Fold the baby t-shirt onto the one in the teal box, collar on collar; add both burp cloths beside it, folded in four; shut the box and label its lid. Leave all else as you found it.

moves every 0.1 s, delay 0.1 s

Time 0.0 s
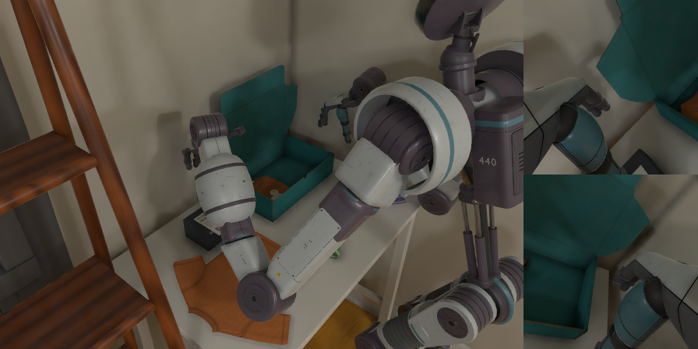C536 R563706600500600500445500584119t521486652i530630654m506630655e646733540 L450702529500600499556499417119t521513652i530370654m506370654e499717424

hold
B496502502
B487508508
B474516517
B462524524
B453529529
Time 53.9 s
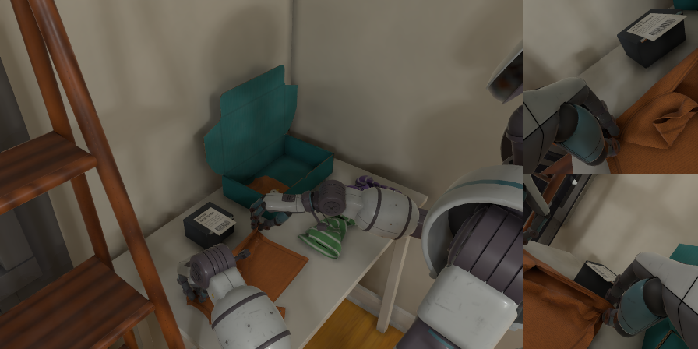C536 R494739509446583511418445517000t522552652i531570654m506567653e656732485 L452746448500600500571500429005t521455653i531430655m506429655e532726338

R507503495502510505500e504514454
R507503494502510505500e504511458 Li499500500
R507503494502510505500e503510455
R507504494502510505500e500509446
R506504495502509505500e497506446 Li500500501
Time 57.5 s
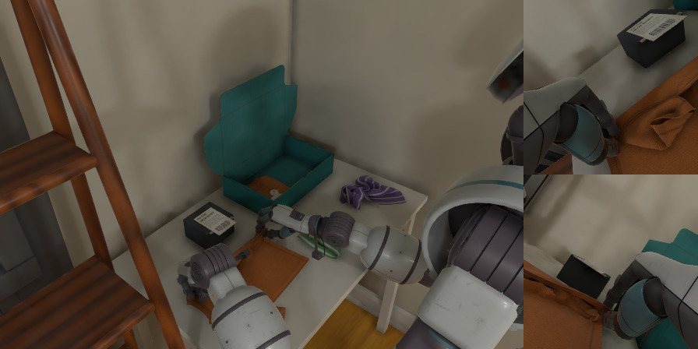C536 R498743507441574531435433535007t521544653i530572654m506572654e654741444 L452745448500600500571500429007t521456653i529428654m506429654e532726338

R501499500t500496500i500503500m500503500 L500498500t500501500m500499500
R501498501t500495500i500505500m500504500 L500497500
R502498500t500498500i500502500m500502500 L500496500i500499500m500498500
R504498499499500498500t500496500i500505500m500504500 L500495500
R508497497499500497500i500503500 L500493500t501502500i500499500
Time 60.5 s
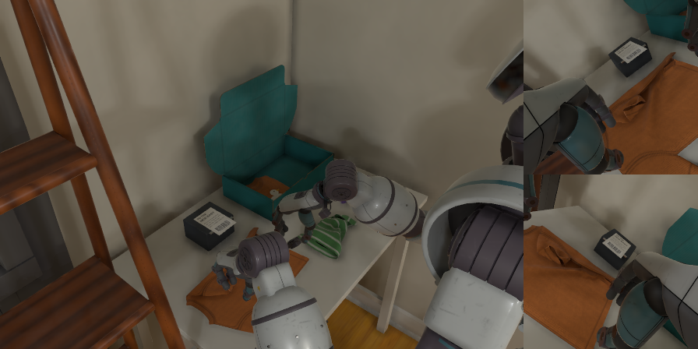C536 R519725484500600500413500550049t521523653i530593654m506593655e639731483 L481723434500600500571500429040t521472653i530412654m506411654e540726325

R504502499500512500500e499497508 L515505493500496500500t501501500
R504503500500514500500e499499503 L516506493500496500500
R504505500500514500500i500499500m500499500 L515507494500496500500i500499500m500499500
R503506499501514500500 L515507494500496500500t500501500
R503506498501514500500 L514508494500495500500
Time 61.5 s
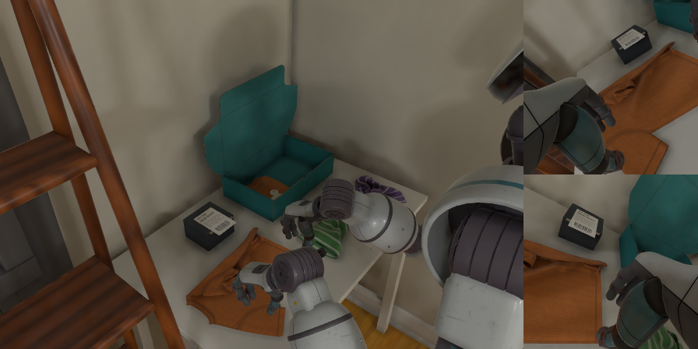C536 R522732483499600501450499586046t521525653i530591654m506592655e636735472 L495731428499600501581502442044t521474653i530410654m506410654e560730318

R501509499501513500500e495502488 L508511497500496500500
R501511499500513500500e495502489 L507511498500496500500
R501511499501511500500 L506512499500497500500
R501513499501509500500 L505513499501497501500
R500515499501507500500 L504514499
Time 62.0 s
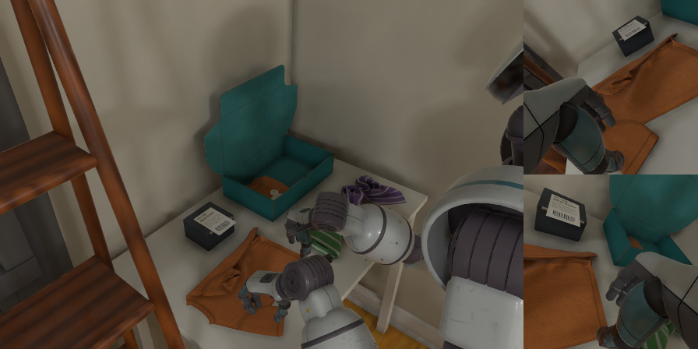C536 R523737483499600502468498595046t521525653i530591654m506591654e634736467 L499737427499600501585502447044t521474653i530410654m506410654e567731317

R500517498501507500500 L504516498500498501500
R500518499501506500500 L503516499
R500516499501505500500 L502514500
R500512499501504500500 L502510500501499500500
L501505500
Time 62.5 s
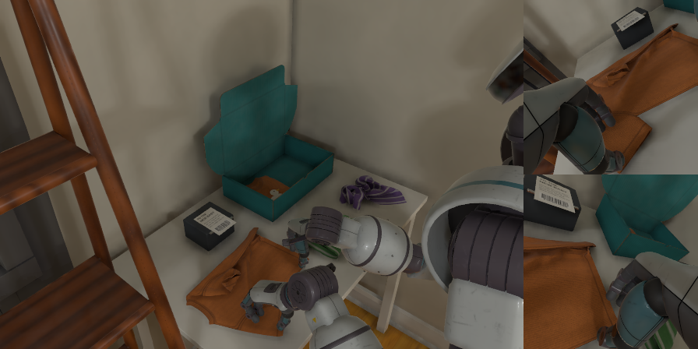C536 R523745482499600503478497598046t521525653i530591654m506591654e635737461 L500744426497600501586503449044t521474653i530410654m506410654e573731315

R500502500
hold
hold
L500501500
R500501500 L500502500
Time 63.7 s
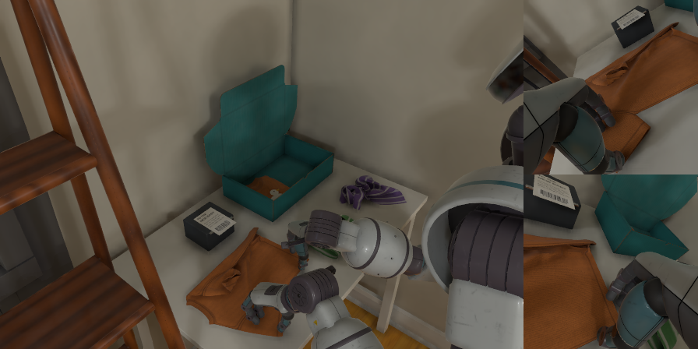C536 R523747482499600504479496598046t521525653i530591654m506591654e636737460 L500746426497600502586503450044t521474653i530410654m506410654e575731315

hold
hold
Lt500501500
hold
R500502500t501500500
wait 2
R499502500501500500500 L499501500t500499500
Rt501507499i500495499m500497499 L498502500t500493499i500504499m500502499
R500502500502500500500t501515498i500490499m500495499 L498502501t501486498i500509499m500505499
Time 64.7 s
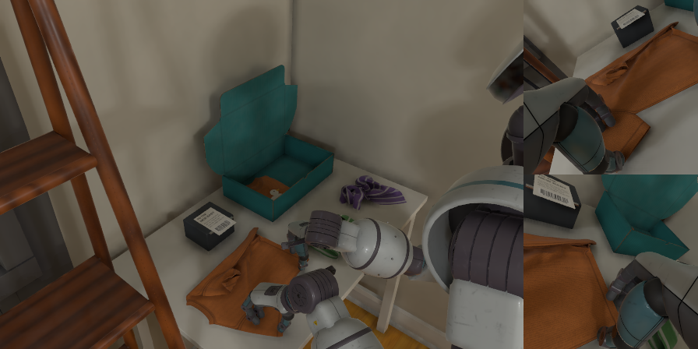C536 R523747482499600504479496598046t521525653i530591654m506591654e636738460 L500746426498600502586503450044t521474653i530410654m506410654e575731315

R500502500t502521496i500487498m500493498 L498502501500501501500t502479495i500513497m500507498
Rt501518496i500489498m500493499 L498501501t502483496i500511498m500507499
Rt501512497i500492498m500493499 L498500500500501501500t501488497i500508498m500506499
Rt500507499i500494499m500494500 L498500500i500505500m500505500
R500500500500499500500m500495500 L499500500500501500500t500496500i500504500m500504500
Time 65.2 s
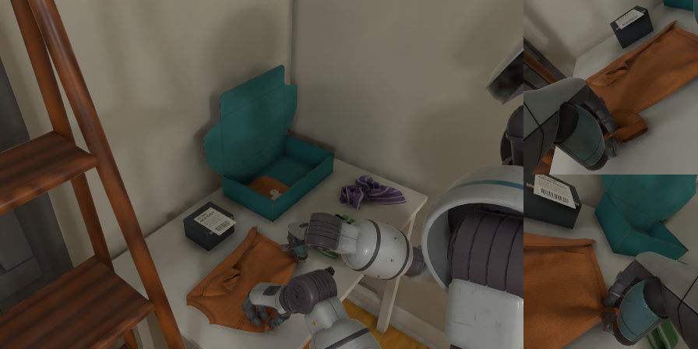C536 R523748482499600505479495598009t523548648i530575652m506581652e636738460 L499747426497600502586504448008t523451648i530426651m506419652e575731314

L499500501t499499500m500503500
R500500500t500498501m500498500 L498500501501501500500t499501501i500501500m500502500
Rt499496502i500501501 Lt499504502i500499501m500501501
Rm500499501 L499500500500501500500i500498501m500501501
L499500501t500503502
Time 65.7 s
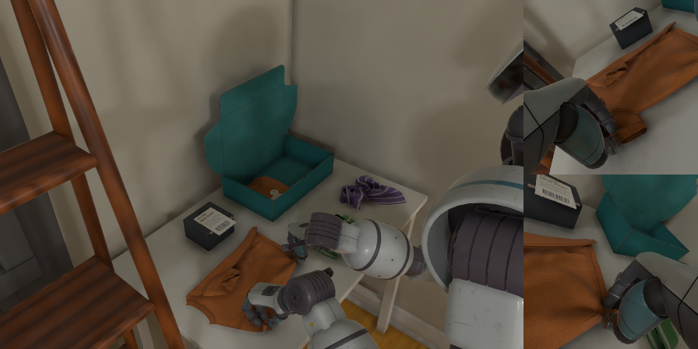C536 R523748482499600505478495598007t522547650i530573652m506576653e636738460 L499747427497600502585504447006t522451650i530427652m506423653e574730314

R500500500501499501500t500501500i500499500m500498500 L498500501500501500500t500500501i500500501m500502500
Rt500504499i500496499m500497499 L498500501500502500500t500497500i500503500m500502500
Rt501506498i500495499m500497499 Lt500494498i500505499m500503499
Rt501510497i499493498m500496499 L499501500t501492497i500506498m500504499
Rt501509497i499494498m500496499 L498501500501501501500t501492497i500506498m500504499
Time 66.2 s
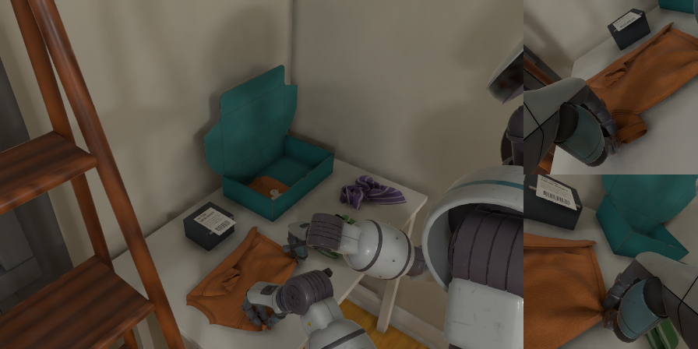C536 R523747482498600506478494597001t523550650i530570652m506573653e637738461 L498747427497600502584504445001t522449650i530430652m506426653e572730313

Rt501509497i500494498 L498500501t501491497i500507498m500504499
R500501500500499500500t501509497i500493498 L499500501500501500500t501490497
Rt501510497i500492498m500498500 L499500501t501490497i499508498m500502500
L498500500500501500500t501489496i499509497m500502500
Rt501510497i500491498m500498500 L498500500
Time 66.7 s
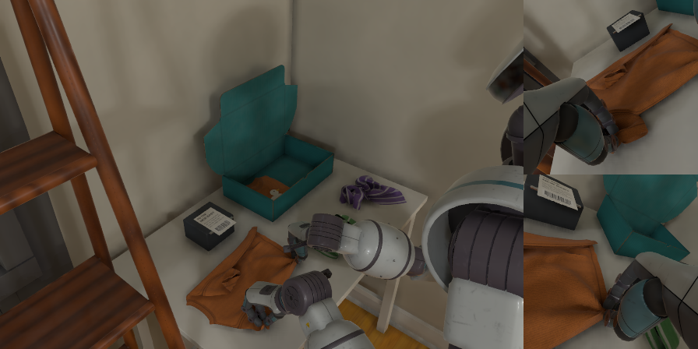C536 R523748482498600506477494597000t522551650i530570653m506569652e637738461 L497747427496600503583505444000t522448650i530430653m506431652e571730313

Rt501511496 L499501500500501500500t502488496i500510497m500502500
Ri500490497m500498500 L499501501
R500501500500499500500t502512496i499490496 L498500501500501500500m500502500
Rm500498499 Lt502488496i499511496
Ri499489496 Li499512496
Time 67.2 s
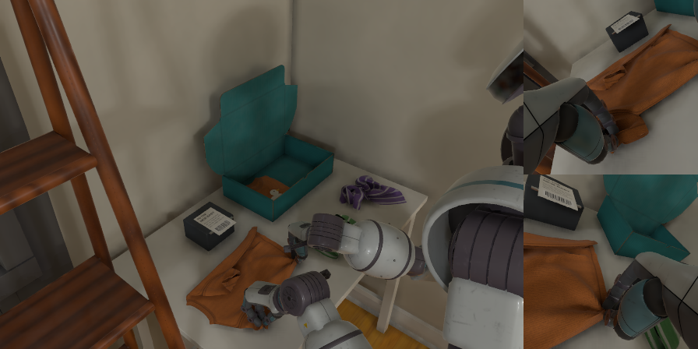C536 R523748482498600506476493597000t522552650i530570653m506567652e638738461 L496747428496600503582505443000t522447650i530430654m506434652e570729312

Rt502512496m500498499 Lt502487495m500502499
hold
Li500513495
R500499500499499499500e499499505 L500498500
R500496501498497499500i500488496 L499495501499500499500
R499492502497495499500m501497500 L498491501498500498500
R498490502496493498500 L498489501498500497500
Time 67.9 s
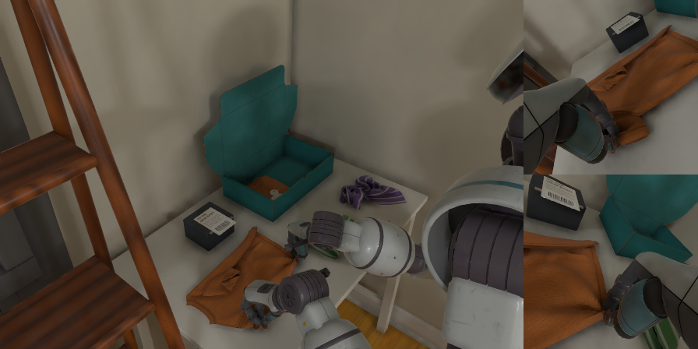C536 R523746482499600504472496596000t522552651i530570654m506567652e638737463 L496745428497600502582503442000t521447651i530430654m506434652e568730314

R498490502496493498500t502513495 L497488501498500497500
R498491502495493499500t502514495i499488496m500497499 L496488502498501496500
R498493503495493499500 L495489503497501496500
R497493504496494498500 L494489504497501496500
R496494505496494498500i499487495 L493490505497501496500
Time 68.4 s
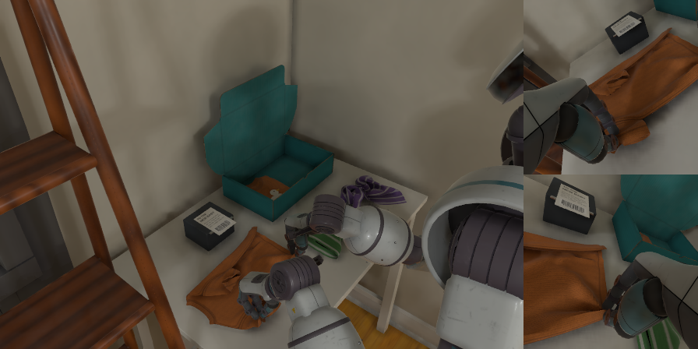C536 R522742483501600496461504592000t522552651i530569654m506566653e636736466 L495739429503600498581496442000t521447651i530430654m506434652e561730318

R496494504496494498500t502515495m500497499 L492490505497500496500
R497496504497495498500 L493492504498500497500
R497498503497497499500 L495494503499501498500
R499499501t502515494i500486495m500496498 L497497501
R500499500
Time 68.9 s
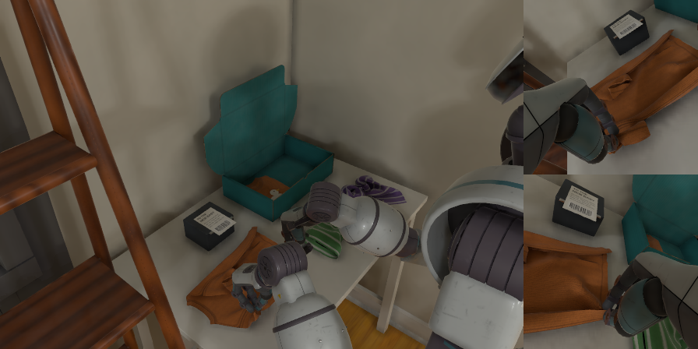C536 R520740485505599490454511588000t521552651i530570654m506566653e633735469 L492735431508599494580490441000t521447651i530430654m506434652e552730325

hold
hold
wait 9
R499499501500498499500 L497498502499500499500
R498498503499497498500 L494496504498500498500
R496498505497496498500 L491494507498500497500
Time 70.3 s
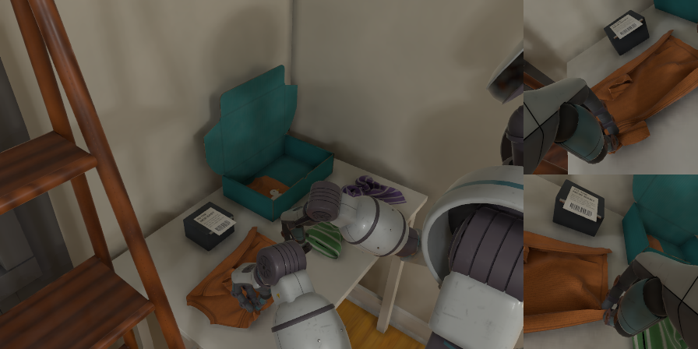C536 R520739485506599490452511587000t521552651i531569655m505566653e632735470 L491734431509599493580488441000t521447651i530430654m506434652e549730327

R494498505495495497500 L488493508497500496500
R494497505495494497500e492493515 L487492509497500496500
R494496505496493497500e493492521 L487493508497501496500
R494497506496493497500e493492522 L488495508497501496500
R494499505495494497500e493492520 L488497508497500496500
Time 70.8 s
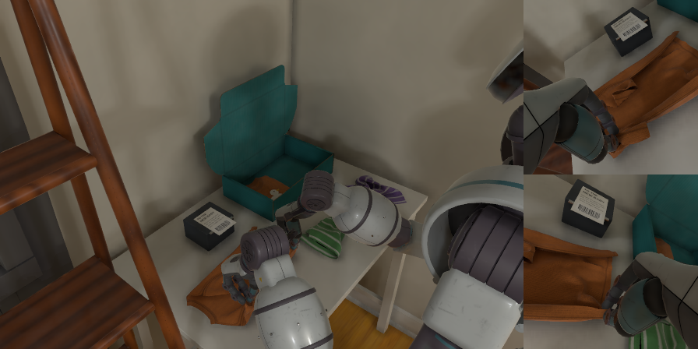C536 R518738487512598484444520581000t521553651i531569655m505566653e628731478 L485730435516598488578480441000t521447651i530430654m506434652e539729337

R494498505495494498500e493491519 L487497509497500496500
R494498506496494498500e494491519 L487498509497501496500
R493501506496494496500e492490518 L487500509497501496500
R492500506495494495500e489489518 L487501509497501496500
R492501505495494495500e489488518 L487502509497502495500
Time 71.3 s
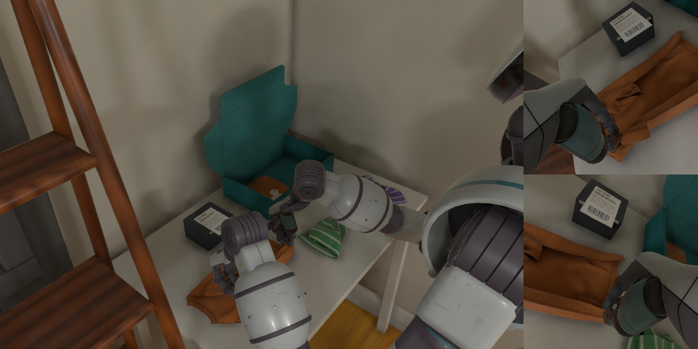C536 R515737490519596479438529573000t521553651i531569655m505566653e625727486 L480729439522596483576472442000t521447651i530430654m506434652e532727345

R492502506495494495500e489489518 L487504509497502495500
R492501506495493495500e489488517 L487504509497502496500
R492501506495493495500e489488516 L487505508496502496500
R491501506495494496500e488487515 L487504508497501496500
R491502506495495495500e488487514 L489506508497501496500
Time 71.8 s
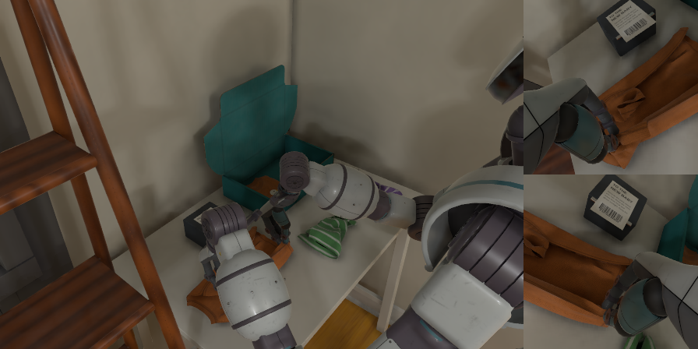C536 R512738493531591473433541562000t521553651i531569655m505566653e619721496 L473731444530592475571461441000t521447651i530430654m506434652e524724353

R492503505495495494500e487486514 L490507508497501496500
R492503505495495494500e487485513 L490507507498500497500
R491506506495494494500e487486512 L490510507498500497500
R492506506495495495500e487486511 L490510506498500497500
R493505504496496496500e490488510 L492509505498500498500
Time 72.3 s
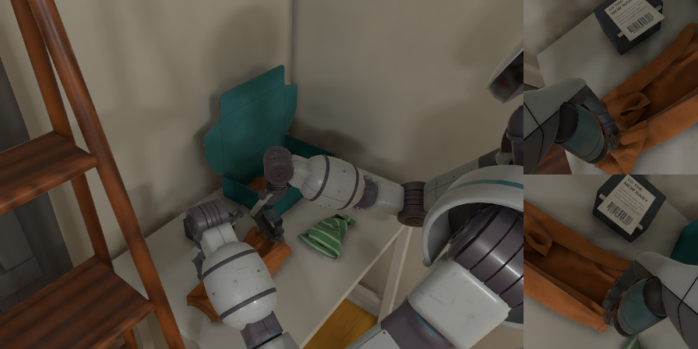C536 R508739495543584468432553551000t521553651i531569655m505566653e611713503 L468735448536588470567453443000t521447651i530431654m506434652e520721360

R495503503498497497500e492489509 L495507503498500499500
Re496494506 L498504502
R500500501
hold
hold
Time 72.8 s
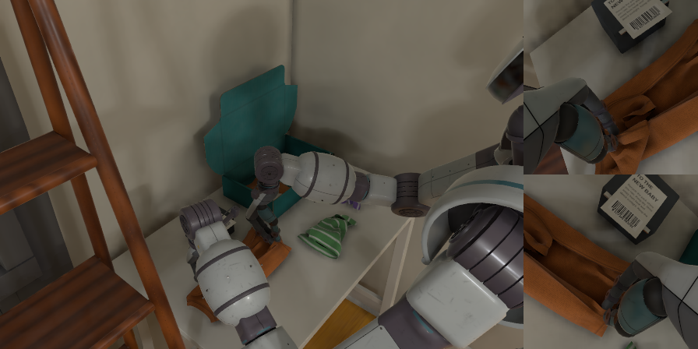C536 R506741497549581467433559545000t521553651i531569655m505566653e608709507 L466738450538586467566450444000t521447651i530431654m506434652e518720363

hold
R498500500499500499500e498497503 L498498500500501499500
R497500501499499499500e497493507 L495495499500503499500
R496499502e496490509 L492493499499505499500
R495499501499499499500e495490508 L491493499499506499500
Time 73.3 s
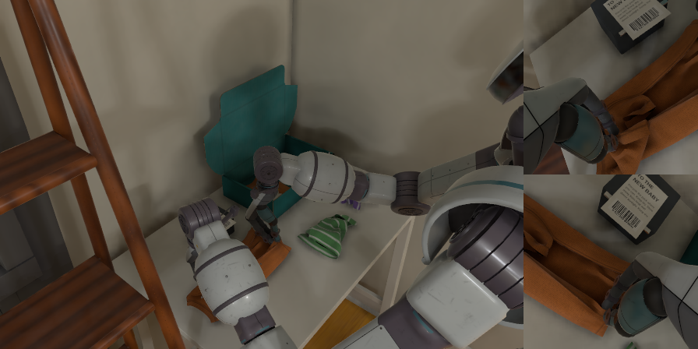C536 R505741497549580467433559545000t521553651i531569655m505566653e608707508 L465737450538586467565449443000t521447651i530431654m506434652e517720363

R495500500499498498500e494490507 L491494500499506499500e487491500
R496501500e494491508 L492497501499506499500e486490497
R496500501499498499500e495490508 L494500502499505499500e486489496
R497501501499498499500e495491506 L495502502499504498500e488490497
R497501500499498499500e495494503 L496505502499503498500e492494499
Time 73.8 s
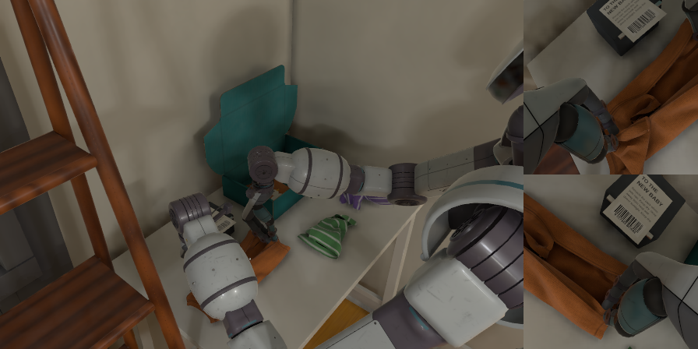C536 R503741497552579467433562542000t521553651i531569655m505566653e605702513 L461734450536585461557447438000t521447651i530431654m506434652e510715363

R498504499499498498500e496497501 L497509502499502499500
R499504500e496496502 L498510502499502499500
R499502500499499499500e498494505 L498507501
L499504501
hold
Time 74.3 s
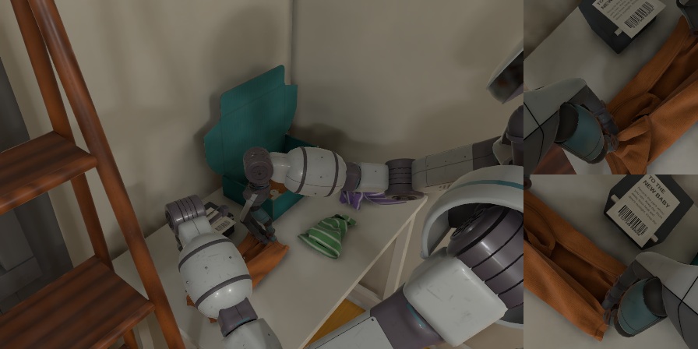C536 R502742497555577468434564539000t521553651i531569655m505566653e603699515 L459738451536583457553444436000t521447651i530431654m506434652e508713363

hold
hold
hold
R500500500501500501500 Lt502488496i499511496
R500500500501500502500t502509496i499490496m501498499 Lt502490496i499510496m501501500
R501499500502500503500t501499500i499497499m501503501 L500499500501500501500t501494499i500507498m500499501
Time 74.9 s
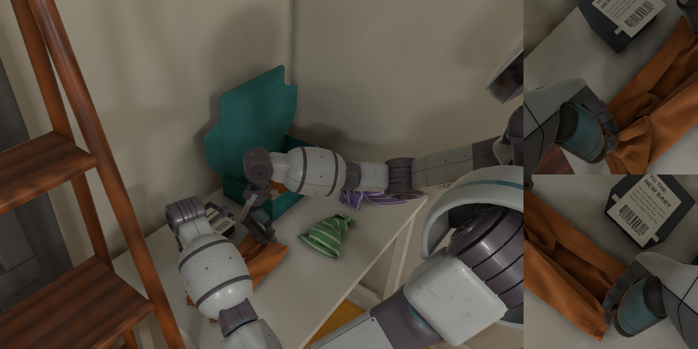C536 R502742497555577468433564539000t521553651i531569655m505566653e603699515 L459738451536583457553444436000t521447651i530430654m506434652e508713363

R501499500502500505500t500493502i499501500m500505502 L500499500502500502500t501503501i500502500m500496502
R501499500503500505500t500489502i499506500m500509501 L500498499t500512502i500495500m500491502
R502499500503500505500t500492502i500504500m500504501 L501498499502500501500t500509502i500498500m500495501
R501498500503500505500t500494501i500505500m500504500 L500498500502500502500t500509502i500495501m500495501
R501499500503500505500t500498500i500501500m500501500 L500499500502500502500t500503500m500498500
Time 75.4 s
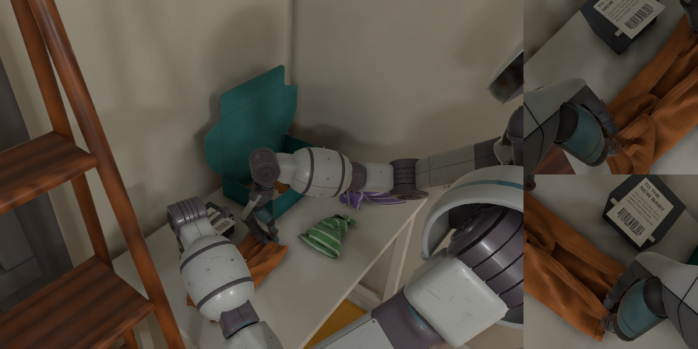C536 R503742498549583472429557542010t521543653i530573654m506573654e607700516 L459738451534585460554447435008t521456653i530428654m506427654e509714362

R501498501503499506500t500496500i500504500m500504500 L499497500502500502500t500505500i500495500m500495500
R501497502503498508500t500499500i500501500m500501500 L499496500503500503500t500501500i500499500m500499500
R501494503504497510500t500497500i500504500m500504500 L498494501504499504500t500503500i500497500m500497500
R500492506505497511500t500499500i500501500m500501500 L497491501505498504500m500499500
R500489506506497511500t500496500i500504500m500504500 L497488501506498505500t500505500i500495500m500495500
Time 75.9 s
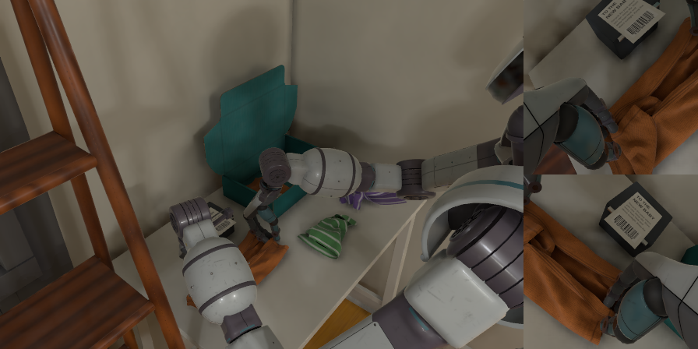C536 R503741499538590479421544543017t521539653i530577654m506577654e614702518 L459736451530589464557454433017t521461653i530424655m506423654e510715359

R500488505506496511500t500499500i500501500m500501500 L497487500506498505500t500501500i500499500m500499500
R501487501504493510500t500496500i500504500m500504500 L498487498506498505500t500504500i500497500m500496500
R501486499502491509500t501499500i500501500m500501500 L500486496506498506500t501501500i500499500m500499500
R501485497502490508500t501496500i500504500m500504500 L502485494506498507500t501505500i500495500m500496500
R501483496502489507500t500499500i500501500m500501500 L503484492506498506500t500501500i500499500m500499500
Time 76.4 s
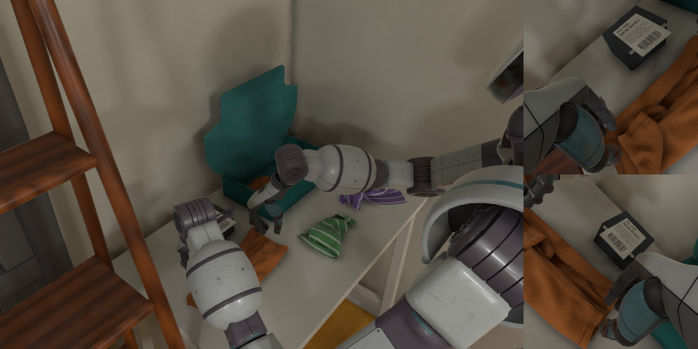C536 R502734501522597490410524537026t521535653i530581654m506581654e623702522 L457730451522594476564467430026t521465653i530419655m506419654e512716354

R501481494501489507500t500496500i500504500m500504500e510493510 L504483490506498506500t500504500i500496500m500496500
R501480493501489507500t500499500i500501500m500501500 L504482488506498506500t500501500i500499500m500499500
R502479492502489507500t500496500i500504500m500504500 L506481487506498507500t500504500i500496500m500496500
R502478490501489507500t500499500i500501500m500501500 L507482486506498506500t500501500i500499500m500499500
R501480490501491506500t500496500i500503500m500504500 L506484487505498505500t500503500i500497500m500497500
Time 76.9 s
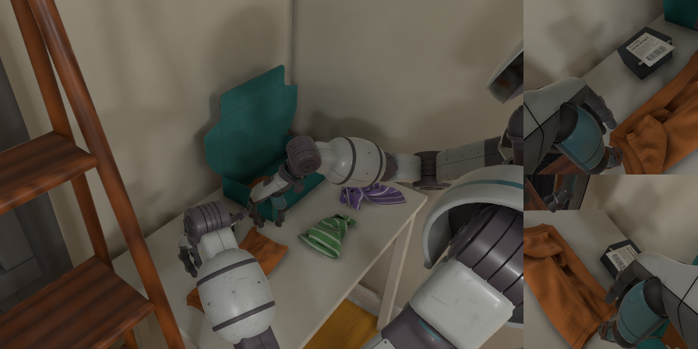C536 R502724498510599498402510519033t521532653i530585654m506585655e628700526 L458721446511599488569484430034t521469653i530415655m506415654e517718345

R501486493501494504500 L504488490503499503500
R500494496500497502500i500502500m500502500 L503494495t500502500
R500498499 L501498499500500500500
L500500501500500500500
R500500500
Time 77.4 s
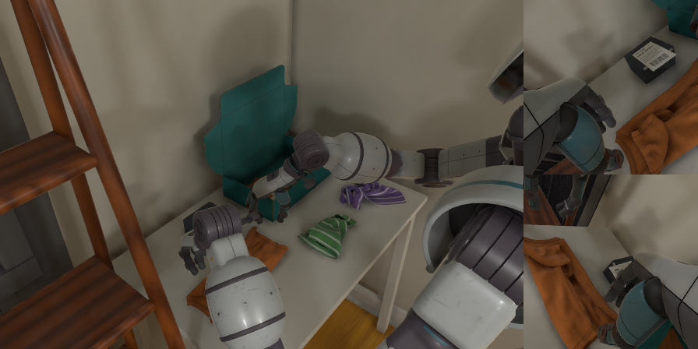C536 R502718495503600500400503509040t521528653i530588654m506588655e629699528 L460715442506600494571491430039t521472653i530412655m506412654e519719339

R500500499500499500500t500499500 L501500499
R498500497500497500500 L504499495
R495500494500494500500t500499500i500501500m500501500 L508498490501501501500
R492500490500491500500t500499500 L514497485
R490501486500488499500i500501500m500501500 L519496482501502501500
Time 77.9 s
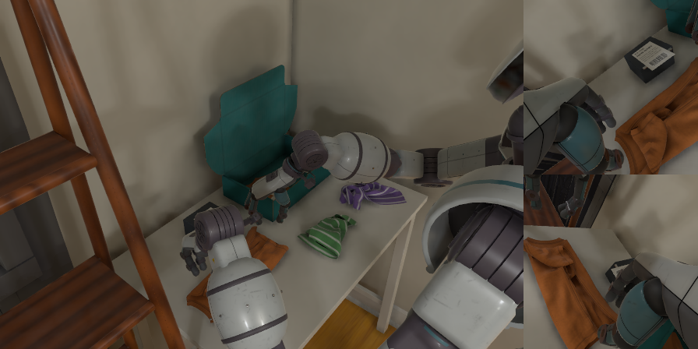C536 R501718494503600500400503505041t521527653i530588655m506589655e628698528 L462715440506600494571492430039t521472653i530412655m506412654e520719337

R488502484500487499500t500498500i500502500m500502500 L520496481502502501500
R487502484500487500500i500501500m500501500 L519496481502502502500
R486503483500487500500t500498500i500502500m500502500 L518496482
R486502482500486500500m500501500 L518496483501502501500
R485502481500486500500t501498500i500502500m500502500 L518498485501502501500
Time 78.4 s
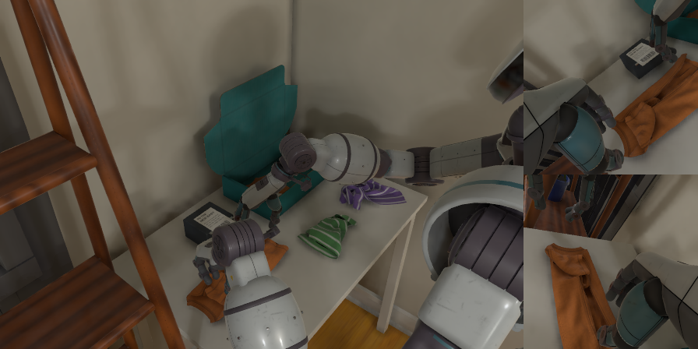C536 R494719486504600501402504482045t521526653i530590655m506591655e620696526 L471713430502600497569496428039t521472653i530412655m506412654e528720325

R485503480500487499500m500501500 L517498485501502501500
R484503479500487499500t500498500i500502500m500502500 L516498487502502501500
R483503478500487500500i500501500m500501500 L515498488502502501500
R481504475500488500500t500498500i500501500m500501500 L516498488501503501500
R479505472500488499500i500501500m500501500 L516498489501503501500e517501486
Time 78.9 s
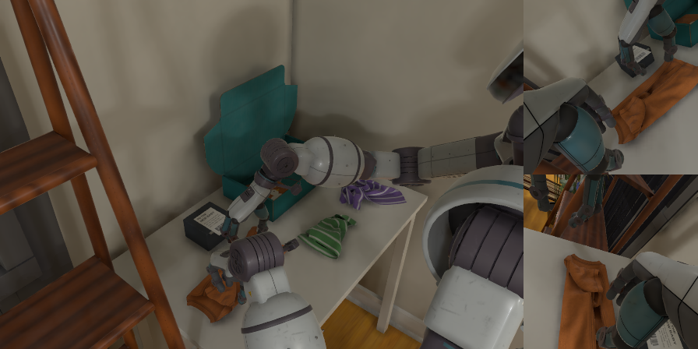C536 R485721474505600503410506456050t521523653i530593655m506593655e606694521 L480712421500600501566501425039t521472653i530412655m506412654e538720313

R477506469501488499500 L517498490502503501500e518502487
R475507467501488499500t500499500i500501500m500501500 L517499490502504501500e518501486
R475509466501488499500 L516499491502504501500e517499485
R475507467501488499500t500499500i500501500m500501500 L514498493502503501500e516498487
R478510470501488499500t500499500 L513499494502503501500e514499489
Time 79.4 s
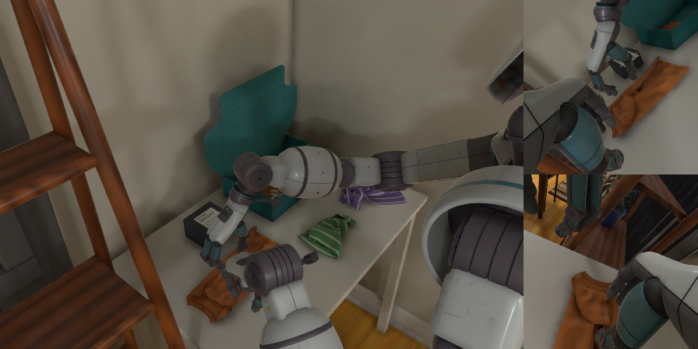C536 R473724459506600505421508439052t521522653i530594655m506594655e591691513 L488711416497600504562505421039t521472653i530412655m506412654e545720307

R480510474501489500500t500499500i500501500m500501500 L511499495502503502500e513499490
R485512480501490500500t500499500 L507499497502503501500e509499492
R488511485500491500500 L503499499501503501500e506498495
R491514490500494499500 L501500500e503499498
R493516492500496500500 L500501500
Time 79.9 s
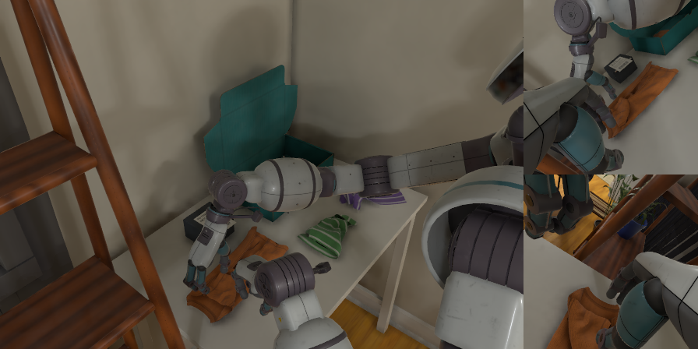C536 R463730447507599508435511425054t521521653i530595655m506596655e578688502 L492710414495600507557509418039t521472653i530412655m506412654e551719302

R495519494501497500500
R496518494501498500500
R497516496501498500500
R499513499
hold
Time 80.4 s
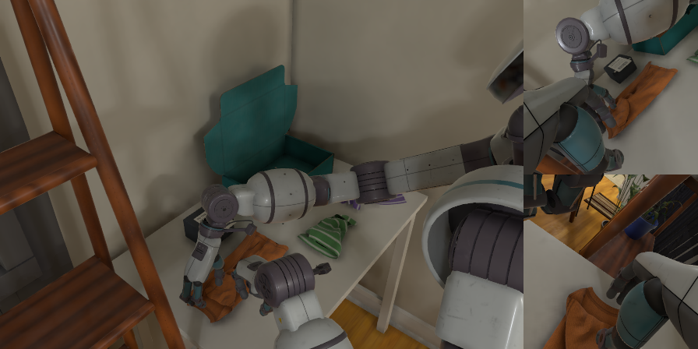C536 R460739444508599510440512421055t521521653i530595655m506596655e575689497 L492710414495600507557509418039t521472653i530412655m506412654e551719302

R500502500
hold
hold
R501504501
R502509502499500500500
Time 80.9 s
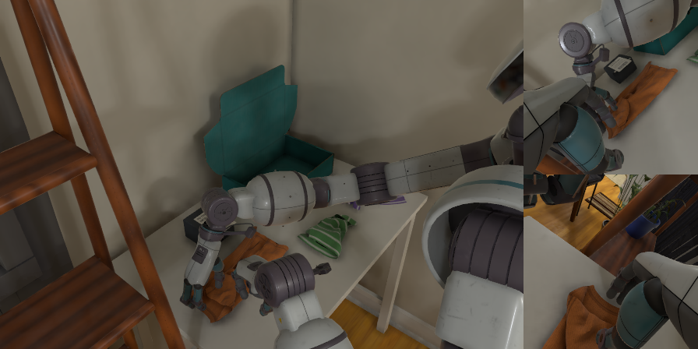C536 R460741444507599510440512421055t521521653i530595655m506596655e575690496 L492710414495600507557509418039t521472653i530412655m506412654e551719302

R503511503
R502510503499500501500
R501506502
hold
hold
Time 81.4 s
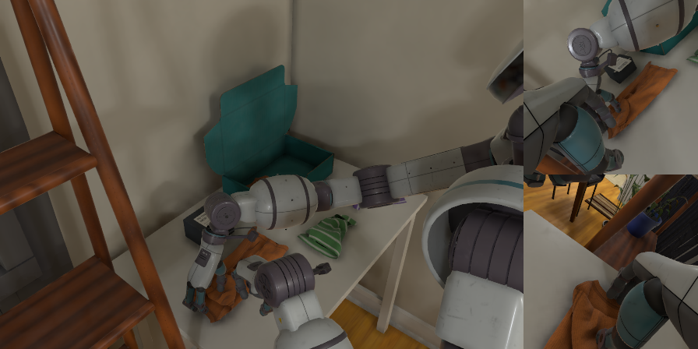C536 R461745445506599508440510421055t521521653i530595655m506596655e577692496 L492710414495600507557509418039t521472653i530412655m506412654e551719302

hold
R500501500
R500502500
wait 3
R500501500
R500502500
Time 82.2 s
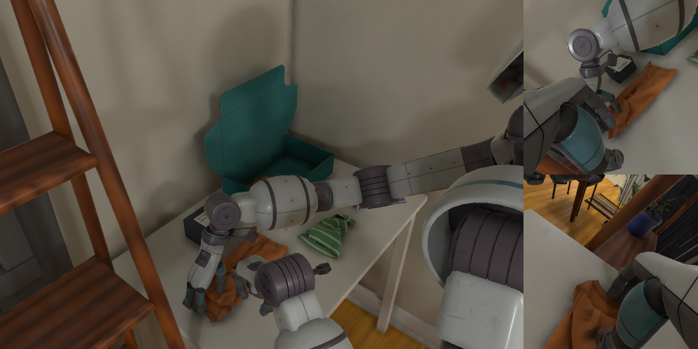C536 R461745445506599508440510421055t521521653i530595655m506596655e577692496 L492710414495600507557509418039t521472653i530412655m506412654e551719302

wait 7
R500501500
R500502500
hold
hold
R501501501499500500500t500502500i500499500m500499500
Rt501508499i500496499m500497499
